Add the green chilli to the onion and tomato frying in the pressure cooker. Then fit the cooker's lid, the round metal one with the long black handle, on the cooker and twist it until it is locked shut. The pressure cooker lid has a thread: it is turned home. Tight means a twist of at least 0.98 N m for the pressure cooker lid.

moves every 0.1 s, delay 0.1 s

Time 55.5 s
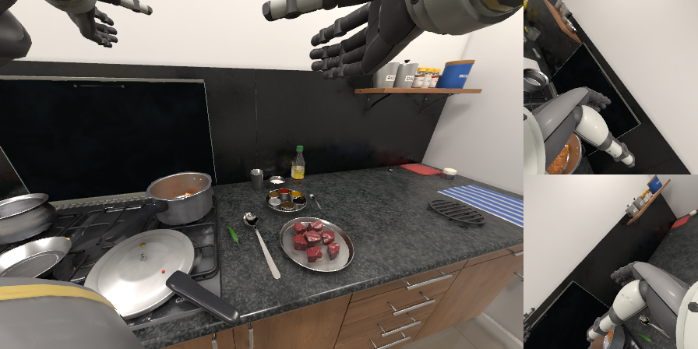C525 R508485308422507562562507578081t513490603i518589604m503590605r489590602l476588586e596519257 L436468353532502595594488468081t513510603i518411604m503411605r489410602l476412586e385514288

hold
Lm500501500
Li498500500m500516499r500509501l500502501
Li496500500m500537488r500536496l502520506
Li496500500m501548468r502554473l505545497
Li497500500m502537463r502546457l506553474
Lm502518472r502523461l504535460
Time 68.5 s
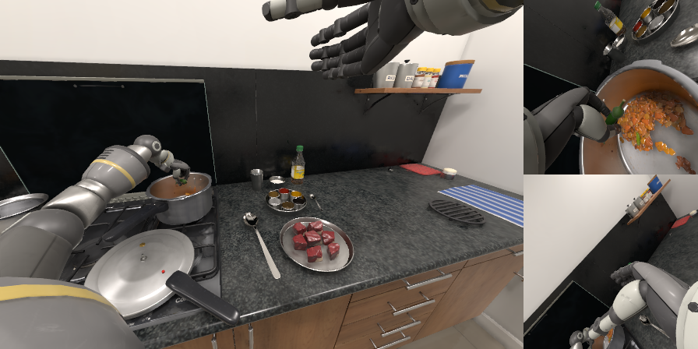C525 R508485308422507562562507578081t513490603i518589604m503590605r489590602l476588586e596519257 L417585408483598513441500419000t513470604i514455605m505463556r492465550l482466545e399561310

L500526499
L500522499
L499518499t500498500i500502500
L499510499t500499500i500501500
Lt500501500i500500499
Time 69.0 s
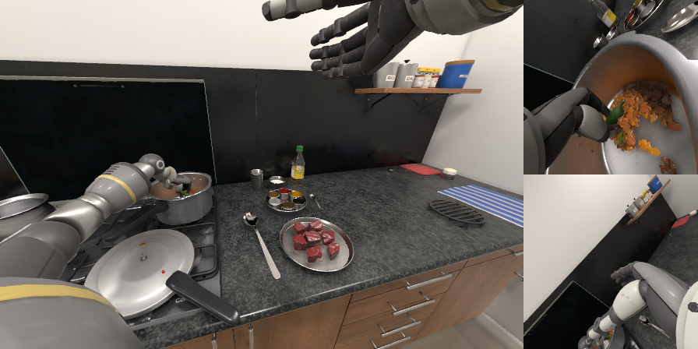C525 R508485308422507562562507578081t513490603i518589604m503590605r489590602l476588586e596519257 L417598408484598512441500419000t513470604i514455605m505463556r492465550l482466545e399564308

L500500500i500500499
Lt500501500i500499500
Li500498501
Lt500503500i499496500
Lt500507500i499492500m500500502r500500501l500500501
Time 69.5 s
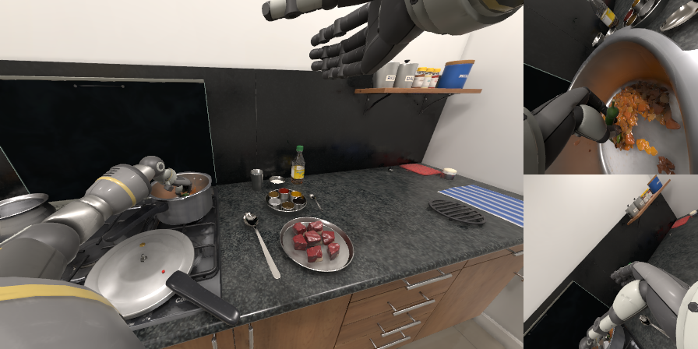C525 R508485308422507562562507578081t513490603i518589604m503590605r489590602l476588586e596519257 L417598408484598513441500419001t513471604i514454605m505463556r492465550l482466545e399564308

Lt500508500i499490500r500500502l500501502
Lt500506500i499491501
Lm500500502l500501502
Lr500500502l500501502
L500498500m500500502l500500501
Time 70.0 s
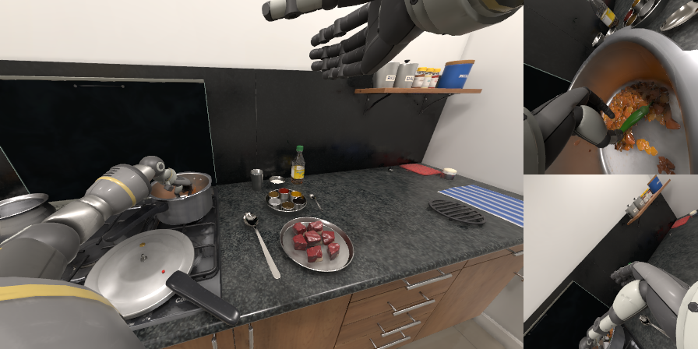C525 R508485308422507562562507578081t513490603i518589604m503590605r489590602l476588586e596519257 L417598408484598513441500419014t512479604i513443606m506463559r492465552l482467548e399564308

L500490500m500500502l500500502
L500480500r500500501
L500470500
L500464500m500500501r500501501
L500460500
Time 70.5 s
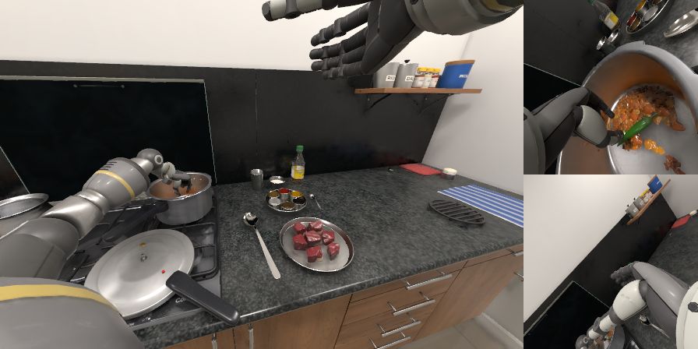C525 R508485308422507562562507578081t513490603i518589604m503590605r489590602l476588586e596519257 L417588408484598513441501419014t512479604i513442606m506463561r492465554l482467550e399560310

L500458500
L500460500r500501501
L500465501
L500473501
L500480500
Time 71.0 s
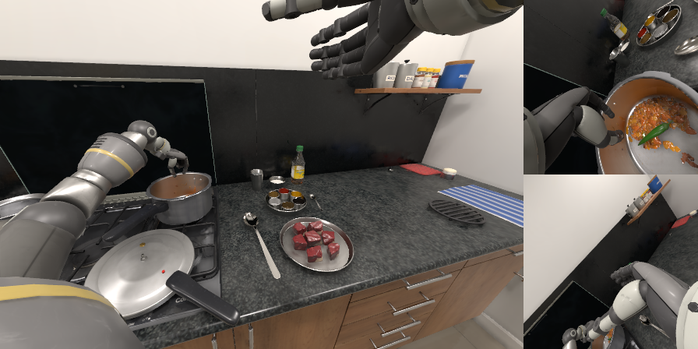C525 R508485308422507562562507578081t513490603i518589604m503590605r489590602l476588586e596519257 L417567408484598513441501419014t512480604i513442606m506463562r492466556l482467550e402554315

L501489500
hold
L500500500
hold
hold
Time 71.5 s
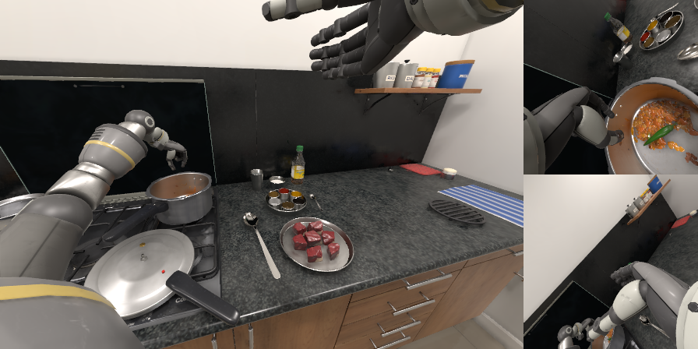C525 R508485308422507562562507578081t513490603i518589604m503590605r489590602l476588586e596519257 L417563408483598512441500419014t512480604i513442606m506463562r492467556l482467550e403553315

hold
R500499500 L500501500
R499497499 Le499497499
R499494498 L500501501
R499492498e498494494 Le501494498
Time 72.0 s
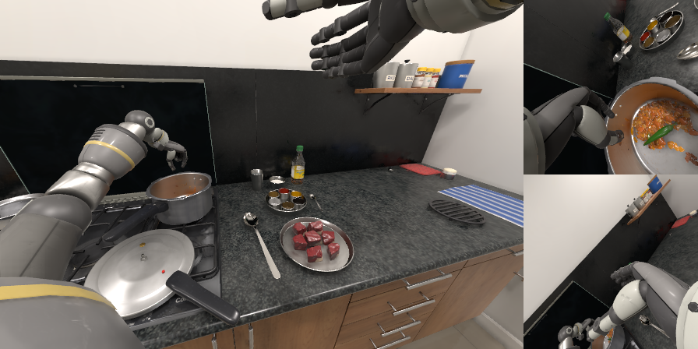C525 R508485308422507562562507578081t513490603i518589604m503590605r489590602l476588586e596519257 L417563408484598513441501419014t512480604i513442606m506463562r492467556l482467550e403553315

R500490499501500500500e498493492 Le502493497
R499488499e498490490 Le502491496
R499488499e498489490 L500502499e502491496
R500485500e497487489 Le503489495
R501483500e497486488 Le504488495
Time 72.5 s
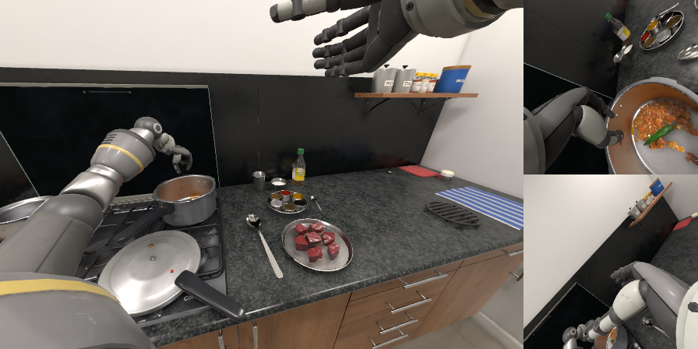C525 R510485312421507562562506578081t513490603i518589604m503590605r489590602l476588586e597519257 L420570413484598513441500419014t512480604i513442606m506463562r492467556l482467550e407554318

R501482499e497485487 Le504486495
R500482500e496484488 Le504486495
R500481501e496482488 Le505485495
R501480502e496481489 Le505484496
R501479501e496481490 Le505484496
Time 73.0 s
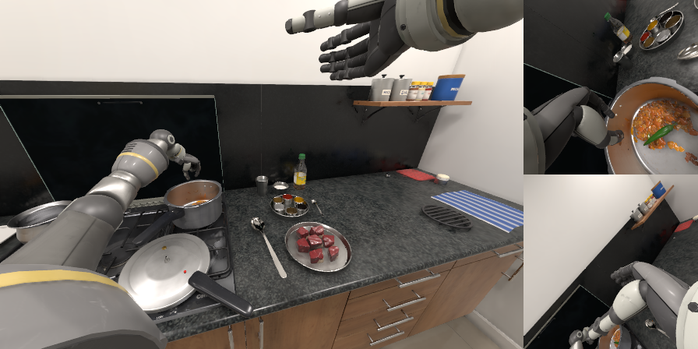C525 R515485320422507562562507578081t513490603i518589604m503590605r489590602l476588586e600521257 L425581421484598513441501419014t512480604i513442606m506463562r492467556l482467550e414557323

R501479501e496482492 Le505484496
R501479501e496481492 Le506484497
R501479501e497481493 L500500500e506483497
R501480501e497481494 Le505483497
R501481501499500500500e498481495 L500499500e505483498
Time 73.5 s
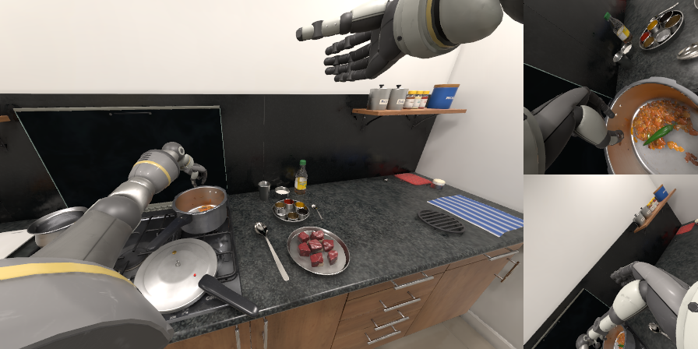C525 R519485325422507562562507578081t513490603i518589604m503590605r489590602l476588586e601522258 L428593426484598513441500419014t512480604i513442606m506463562r492467556l482467550e420560326

R501482502e498482497 Le505484499
R501483502e499483498 Le505485499
R500484501e499485499 Le504487499
R500485500e499487500 Le503489500
R501487501e499489501 Le503491500
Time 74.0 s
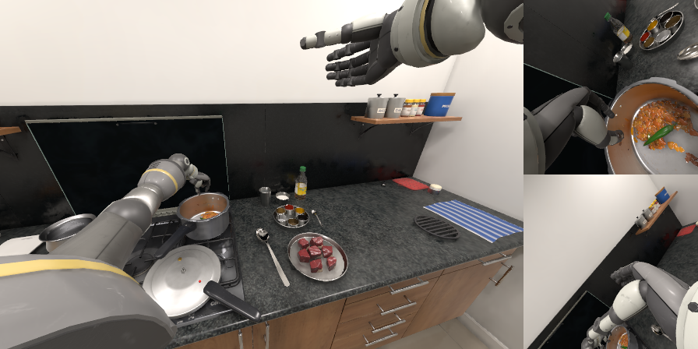C525 R520487328421507561562507578081t513490603i518589604m503590605r489590602l476588586e602524259 L429604428484598513441500419014t512480604i513442606m506463562r492467556l482467550e424563328

R501489501e500490501 L500499500e502493500
R500491500e500492501 L500499500e501494500
R500493500e499494501 Le501495500
R500495500 L500499500
hold
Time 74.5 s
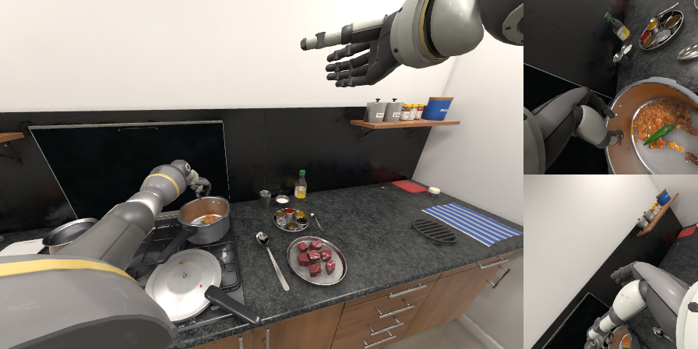C525 R520487328422507562562507578081t513490603i518589604m503590605r489590602l476588586e601526260 L429609428483598513441500419014t512480604i513442606m506463562r492467556l482467550e424566328

hold
hold
Lt500501500i500498500m500500501
Lt500510502i500487500m499500507r500500503
Lt499527500i500472497m498483527r499495520l501500510
Lt500542491i500456488m497452534r497467540l498487531
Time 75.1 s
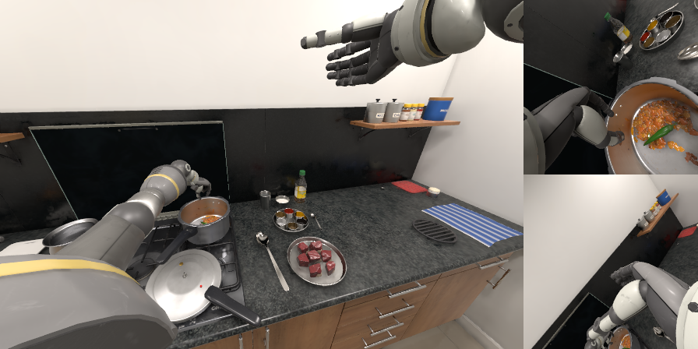C525 R520486328422507562562507578081t513490603i518589604m503590605r489590602l476588586e601526260 L429609428484598513441500419030t512489606i512431606m505462571r492467561l482468552e424565328

Lt499539486i502461485m498431522r497435534l494454536
Lt500528484i503477488m500444505r496433515l490432515
Lt501514489i505489492m501470495r501450494l491440493
Lm501487494l497466481
Lt501502498i502497498r502490494l501488488
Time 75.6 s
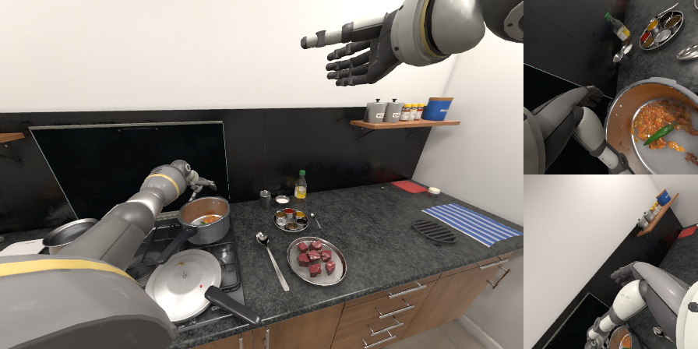C525 R520486328421507562562507578081t513490603i518589604m503590605r489590602l476588586e601526260 L429609428484598513441500419081t513530589i517391590m503394593r489393590l472399575e424565328

L501500496500499501500t500497503i501502502m500501502r501502503l504507506
L506501486501498503500t500493506i500506505m500507506r500508506
L510501476503498504500t500490509i500509508m500511509r500511509l502510509
L514501467504498506500t500490507i500511508m500512508r500512508l501507506
L517501461504498507500t500493505i500511508m500512508r500511507l500507506
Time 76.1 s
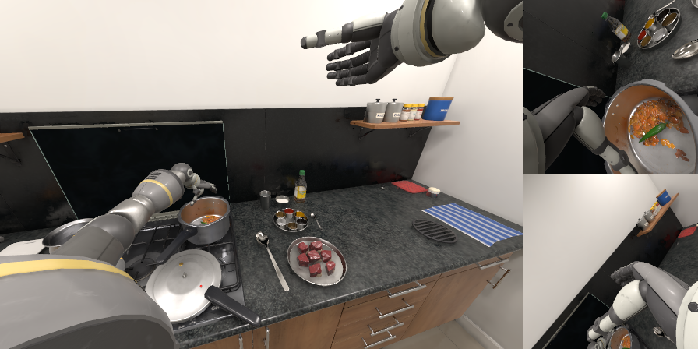C525 R520486328421507561562507578081t513490603i518589604m503590605r489590602l476588586e601526260 L433609418476596516444500417081t513522597i518399597m503400600r490401597l476407582e411570318

L521502457505497508500t500495503i500511507m500512506r500512505l500509506
L523502454505497508500t500495503i500511506m500511504l500504503
L523502452505497508500t500494503i500507503m500505501l501502501
L522502451505497508500t500493503i500506502m500504500r500504500
L523504452505496509500t500493503i500504501l500501501
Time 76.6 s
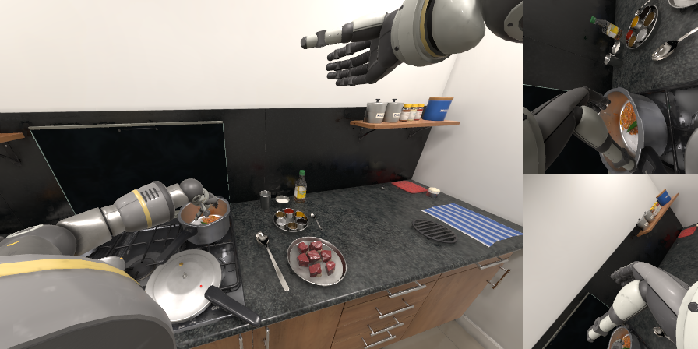C525 R520486328421507561562507578081t513490603i518589604m503590605r489590602l476588586e601526260 L444610394460589523448500414081t513513602i517414605m504414605r490413602l477414587e395563306

L523506452505496509500
L522509453505497509500t500496501
L520511454505497509500t500497501l500501501
L520515454505496508500t500497501m500501500
L520519456505497508500t500499500
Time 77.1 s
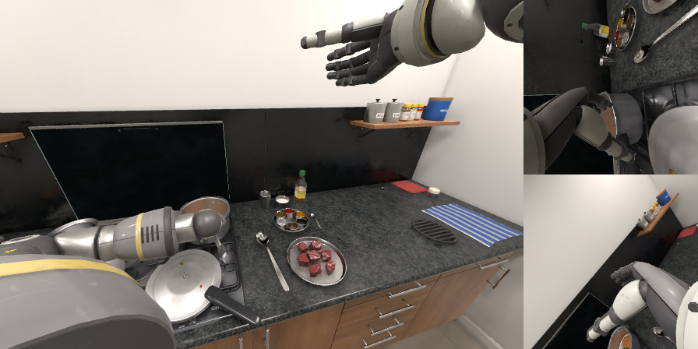C525 R520486328421507562562507578081t513490603i518589604m503590605r489590602l476588586e601526260 L455615368445578529455501411077t513507604i517419607m504415605r490415602l476415588e396571303

L519524458505497508500i500495499
L518529461505497508500
L517533463504497508500
L516535465504497507500i500497499
L511536473503498506500
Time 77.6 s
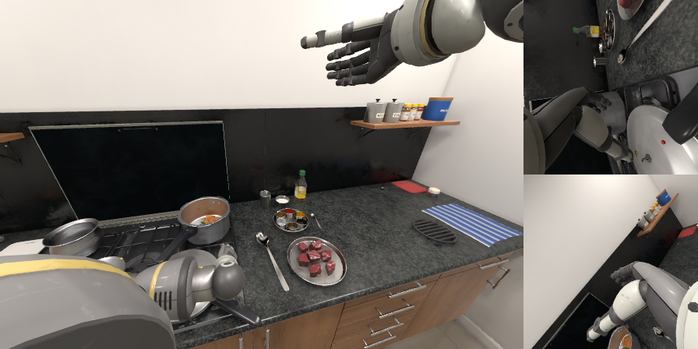C525 R520486328422507562562507578081t513490603i518589604m503590605r489590602l476588586e601526260 L464631347433567532459503409078t513506604i517415606m504416605r490415602l476415588e406592296

L506536482502499504500
L501533491
L498528497500500501500
L497523501
L498519502
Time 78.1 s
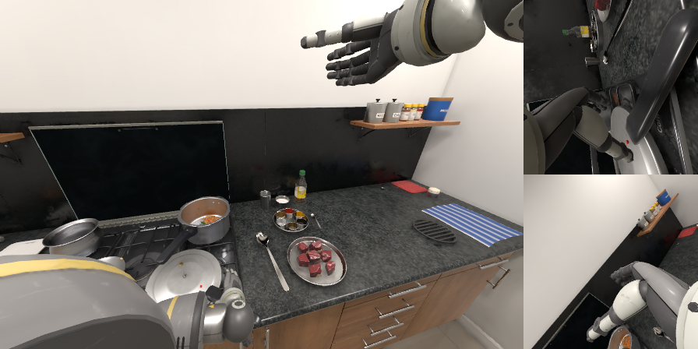C525 R520486328422507562562507578081t513490603i518589604m503590605r489590602l476588586e601526260 L465647342429563532460502408078t513506604i517416606m504416605r490415602l476415588e411600291

L499512501
L499505500
hold
hold
L499504500t500497500m500502500r500502500
L499508500t500494500i500502499m500505500r500506500l500502501
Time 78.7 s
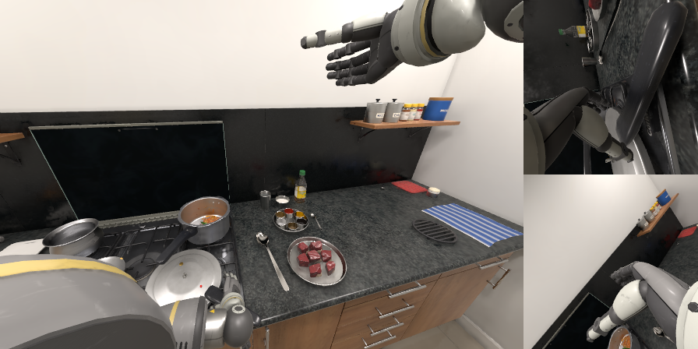C525 R520486328422507562562507578081t513490603i518589604m503590605r489590602l476588586e601526260 L464651342430563532460502408078t513506604i517416606m504416605r490415602l476415588e411601290

L498510500t500491500i500505499m500508500r500509500l501505502e501499500
L497512500500501500500t500494500i500508499m500505500r500506500l501508503e501499500
L497513500t500494500m500505500r500506500l500507503e501501499
L498512499t500498500i501499499m500501500r500503500l500502501
L498509500t500489500i500500501m500504500r500503500l500503501
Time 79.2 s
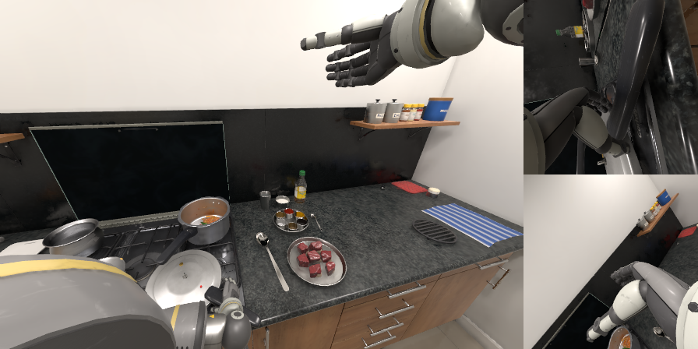C525 R520487328421507562562507578081t513490603i518589604m503590605r489590602l476588586e601526260 L463657342430563533459502409060t513497604i517424605m504424605r490425602l477423591e412601289

L498507500t500498500i500502500m500501500
L499504500t500497500i500503500
Lt500492500i500507500m500503500
Lt500502500i500502500m500502500
Lt499500500r500502500l500503500
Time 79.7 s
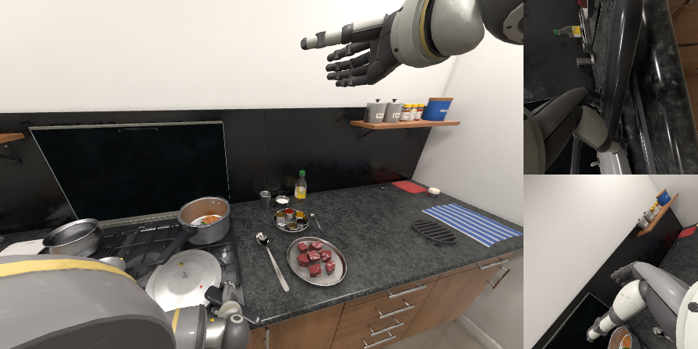C525 R520487328422507562562507578081t513490603i518589604m503590605r489590602l476588586e601526260 L462660342430563533459502409049t513489605i517428606m504426605r490427602l477425591e412602289

Lt500499500i500502500m500503500r500505500l500506500
Lt500496500i500504500m500505500r500505500
Lr500505500l500505500
Lt500496500i500504500m500505500r500505500l500506500
Lt500496500i500505500m500505500r500505500l500506500
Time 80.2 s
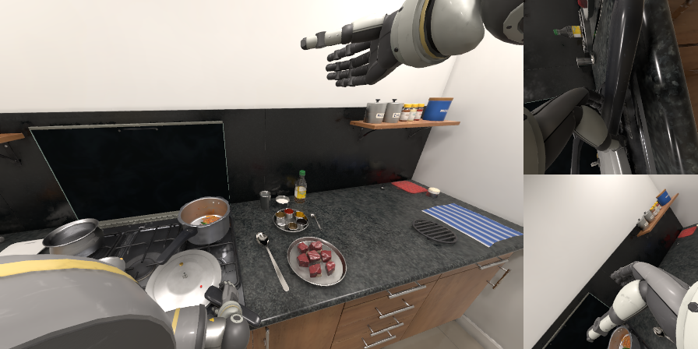C525 R520487328421507562562507578081t513490603i518589604m503590605r489590602l476588586e601526260 L462660342430563533459502409043t513487605i517431606m504432605r490432602l477432592e412602289

Li500505500m500505500r499500500l500506500
Lt500496500i500505500m500505500l500505500
Lt500501500i500506500m500505500l500505500
Li500506500m499500500r500499500l500505500
Li500506500l500505500
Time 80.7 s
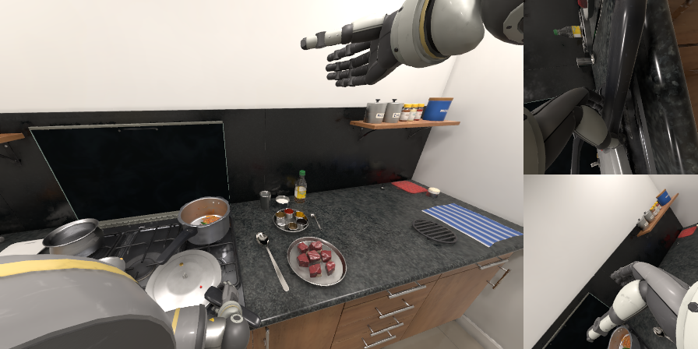C525 R520487328421507562562507578081t513490603i518589604m503590605r489590602l476588586e601526260 L462660342430563533459502409035t513486605i517439606m504437606r489433602l477441592e412602289

Li500506500l500505500
Li500506500l500505500
Lt500498500i500502500m500501500l500501500
Lt500488498i500505498m501503499r500501500l500498500
Lt501480496i500508497m501505499r500502500
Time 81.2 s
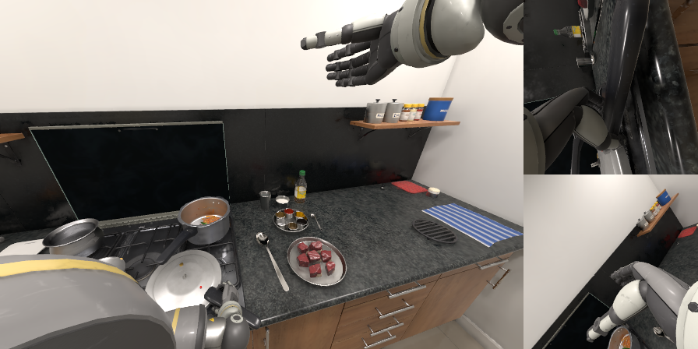C525 R520487328421507562562507578081t513490603i518589604m503590605r489590602l476588586e601526260 L462660342430563533459502409034t513487605i517445606m503436605r489432602l477447592e412602289

L500500500500500501500t501479495i500509497m500505499
L500497501500500502500t501480495i500510497m500506499r500503500
L500495501500500503500i499509497r501505500
L500492500500500504500m500503499r501506499
L500490500500501504500t501484495i499510497m500506498l500503500
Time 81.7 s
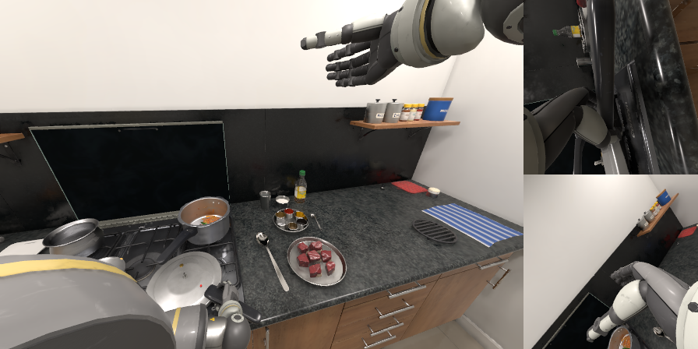C525 R520487328422507562562507578081t513490603i518589604m503590605r489590602l476588586e601526260 L462658342427561533459501409017t514475603i517451603m504441605r490433602l477444592e412602289

L500490500500501504500t501482494i500510497r500506499
L500490500500500505500t501480493i500511497m500507498r500507499
L500491500500500504500t500477492i500512496m500508498
L500493500501500503500i499511496r500507499
L500495500501500503500t497477491r500507499
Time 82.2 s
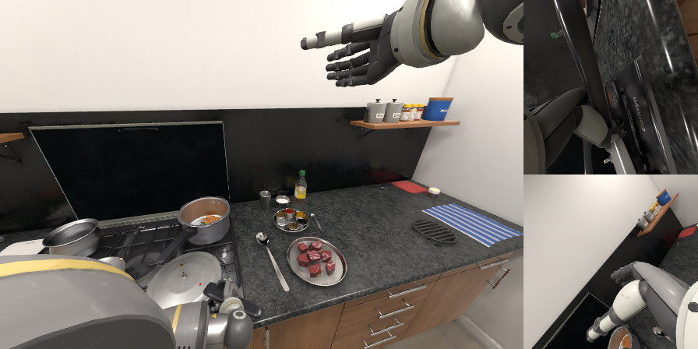C525 R520487328422507562562507578081t513490603i518589604m503590605r489590602l476588586e601526259 L462654342424557533458497409015t517475603i518453603m504442605r490435602l476447592e412601290

L501496500501500503500
L501498500502500503500
L500499500502500503500
hold
L500498500501500503500t495477491
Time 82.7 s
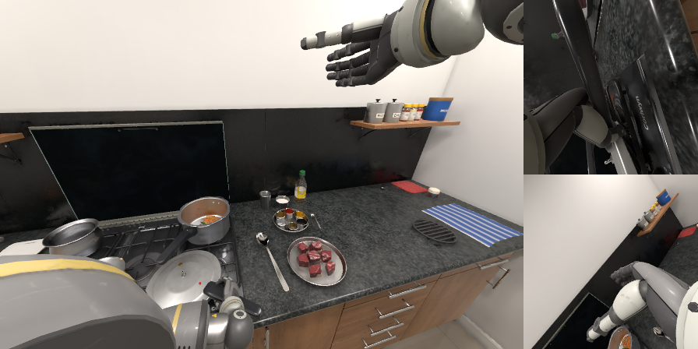C525 R520487328422507562562507578081t513490603i518589604m503590605r489590602l476588586e601526259 L462653342424555534458498409014t517475603i517453603m504443605r490435602l476447592e412601290

hold
hold
hold
hold
Lt494478491i500510496m500508496r500507498
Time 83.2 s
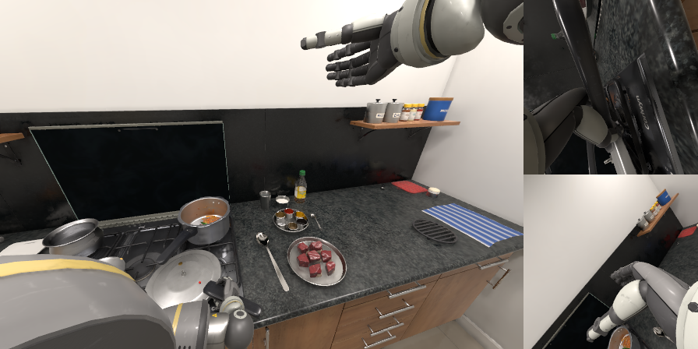C525 R520487328421507562562507578081t513490603i518589604m503590605r489590602l476588586e601526260 L462653342423555534458497409014t516475603i517453603m504443605r490435602l476447592e412601290

hold
hold
Li499508498
hold
hold
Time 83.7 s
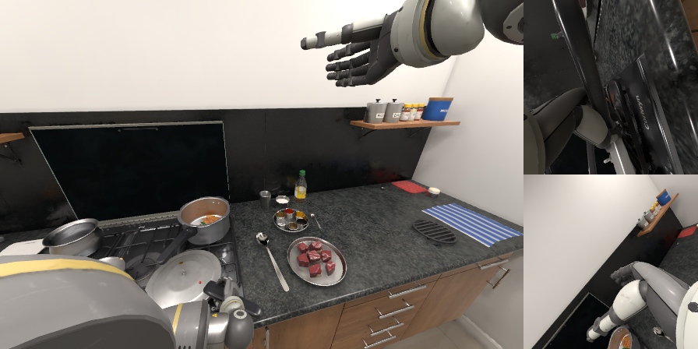C525 R520487328422507562562507578081t513490603i518589604m503590605r489590602l476588586e601526260 L462653342423555534458497409014t515475602i518453604m504443604r490435602l476447592e412601290

hold
Lt494478492i499510496
hold
hold
hold
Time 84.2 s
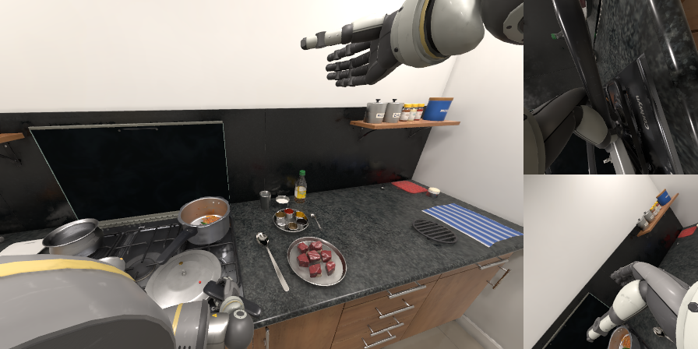C525 R520487328422507562562507578081t513490603i518589604m503590605r489590602l476588586e601526259 L462653342423555534458497409015t515475603i517453604m504443604r490435602l476447592e412601290

hold
hold
Lt494478492i500508497
hold
hold
hold
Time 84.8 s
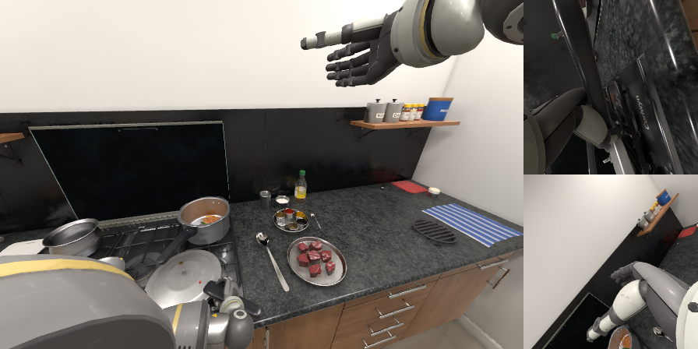C525 R520487328422507562562507578081t513490603i518589604m503590605r489590602l476588586e601526259 L462653342423555534458497409014t514475603i518453603m504443604r490434602l476447592e412601290

Li499506498
hold
hold
hold
hold
hold
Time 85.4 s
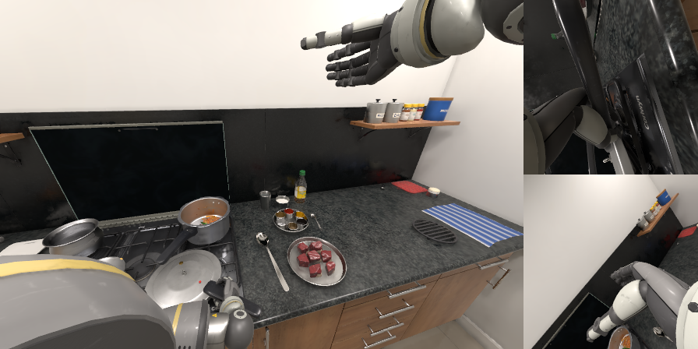C525 R520487328422507562562507578081t513490603i518589604m503590605r489590602l476588586e601526259 L462653342423555534458497409015t514475603i518453604m504443604r490434602l476447592e412601290

L512498501
L525497503502500503500t493479492m500509496
L537495506
L543494507502501503500
L545489506502502503500e537512510
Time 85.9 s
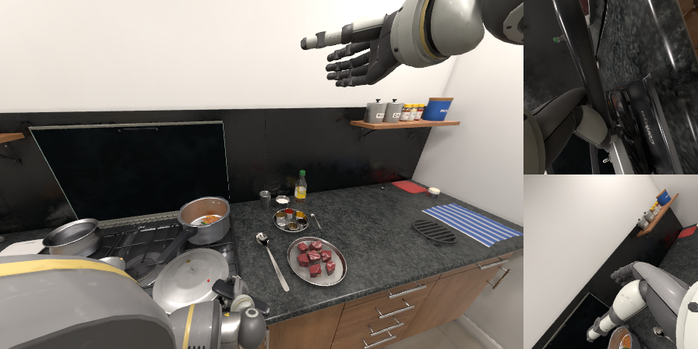C525 R520487328422507562562507578081t513490603i518589604m503590605r489590602l476588586e601526260 L474652344423554534458498409014t514475603i518453604m505443604r490434602l476447592e425608292

L541482504502503503500
L524469499502506503500
L507457494502508502500
L494451493502509502500
L489452495501511502500e473480512
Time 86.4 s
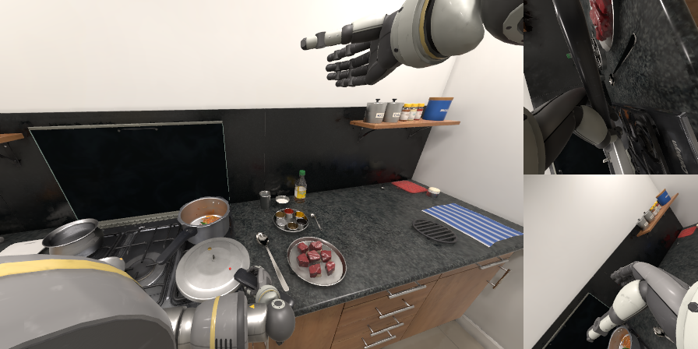C525 R520487328421507562562507578081t513490603i518589604m503590605r489590602l476588586e601526259 L487637344426553543449499414014t514475603i518453604m505443604r490434602l476447592e428606297

L481458505501513503500e463470514
L474467517502514503500e454461513
L468481527502514503500
L466493533502514503500
L466499536502514502500
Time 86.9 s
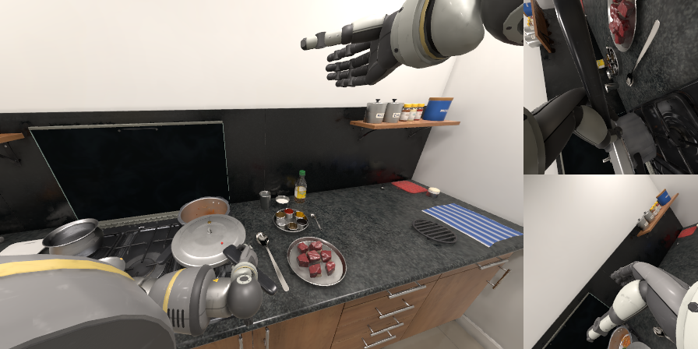C525 R520487328421507561562507578081t513490603i518589604m503590605r489590602l476588586e602526259 L475620352439551560429498429014t514475603i518453604m505443604r490434602l476447592e405584303

L467500536502513502500
L466500536503513502500
L466499536503513502500t493479493i499506499m499509496r501508498
L466499536503513502500
L467499536503513502500
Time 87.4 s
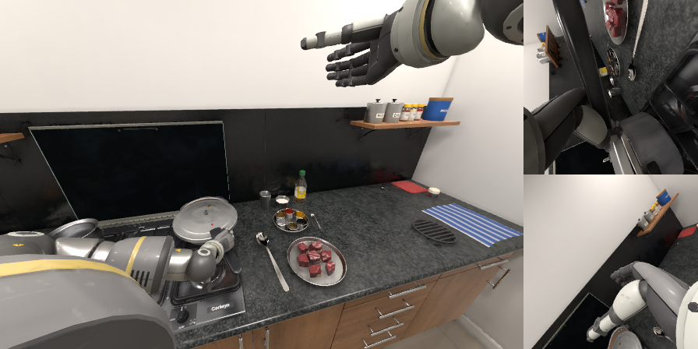C525 R520487328421507562562507578081t513490603i518589604m503590605r489590602l476588586e602526259 L457621373455550574414498449015t513475603i518452604m504443604r490434602l476447592e391558303

L468500534503513502500i500509497
L471500530503512502500
L477499524502509502500
L484499517502506502500t494479492i499507497m500509495
L492499509503504501500
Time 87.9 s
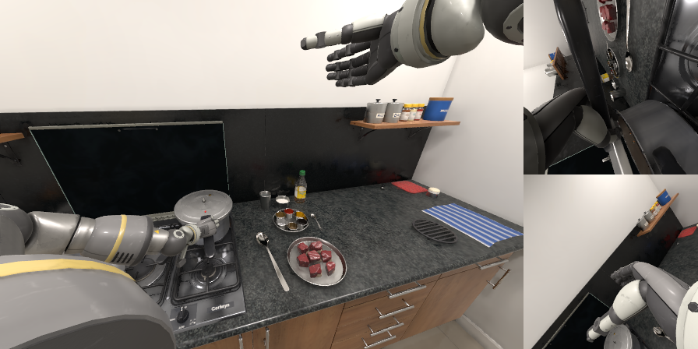C525 R520487328422507562562507578081t513490603i518589604m503590605r489590602l476588586e602526259 L442621389471548582405497468015t513475603i519452604m504443604r491434601l476447592e389549303

L498498503
Lt494480493i499505499r500508498
hold
L501498499503499500500
Li499508498
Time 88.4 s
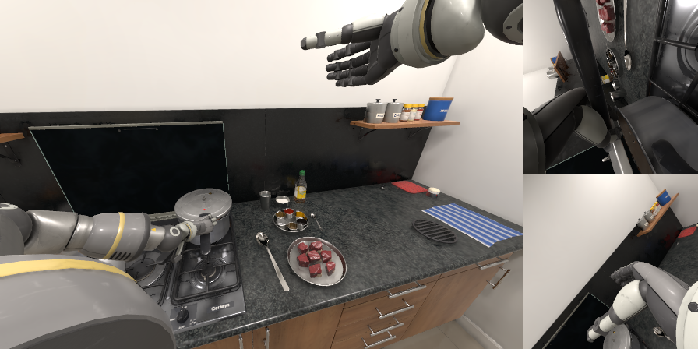C525 R520487328422507562562507578081t513490603i518589604m503590605r489590602l476588586e601526259 L440621391473548583405498470015t513475603i518451605m504443604r490434601l476447592e389549303

hold
L500498500
Lt495480493i499509497
hold
hold
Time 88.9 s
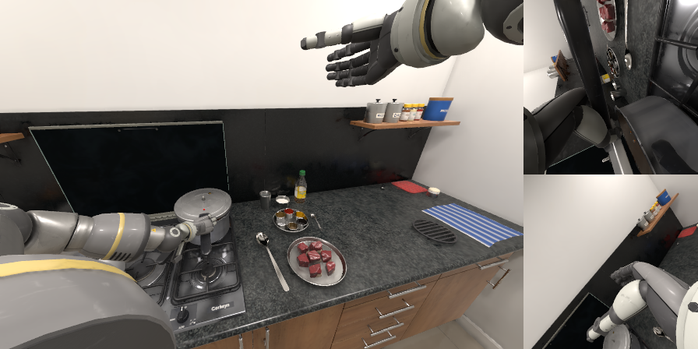C525 R520487328422507562562507578081t513490603i518589604m503590605r489590602l476588586e601526259 L440621391472548583405498470015t513475603i518451605m504443604r490434601l476447592e389549303

hold
hold
hold
hold
L501501499503500500500
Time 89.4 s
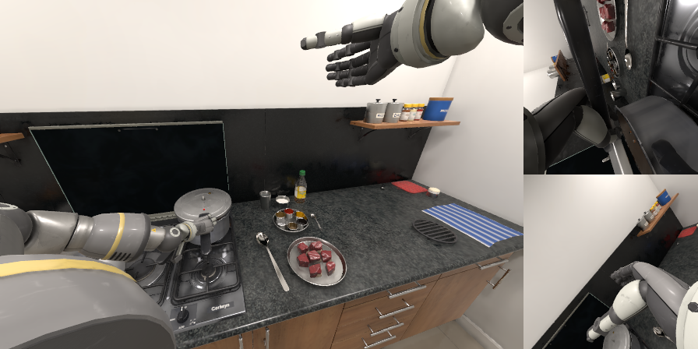C525 R520487328422507562562507578081t513490603i518589604m503590605r489590602l476588586e601526259 L440621391472548583405498470015t513475603i517452605m504443604r490434601l476447592e389549303

L501505499503500499500
L501509499
L501511499502499499500
L501511499
L500510499
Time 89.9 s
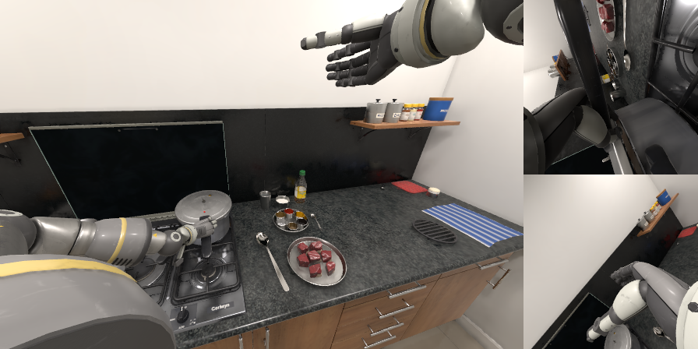C525 R520487328422507562562507578081t513490603i518589604m503590605r489590602l476588586e601526259 L441626391473548583405501469015t513475603i517452605m504443604r490434601l476447592e390555302

L500508499
L501506499
L500502502
L499499504
L499498505
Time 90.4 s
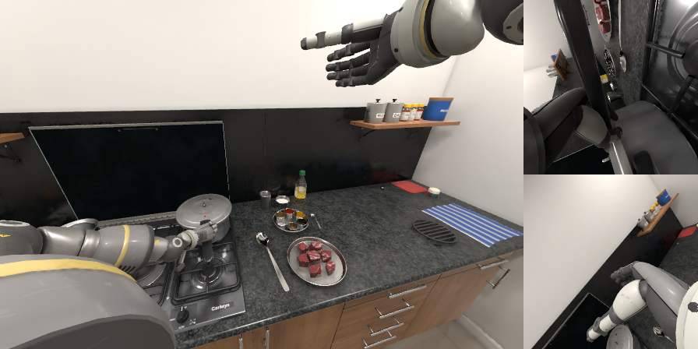C525 R520487328422507562562507578081t513490603i518589604m503590605r489590602l476588586e601526259 L440630392473548583405501469015t513475603i517452605m504443604r490434601l476447592e391558302

L499498505
L498498505
L499498504502500500500
L499497502501500500500
L499497502500500500500
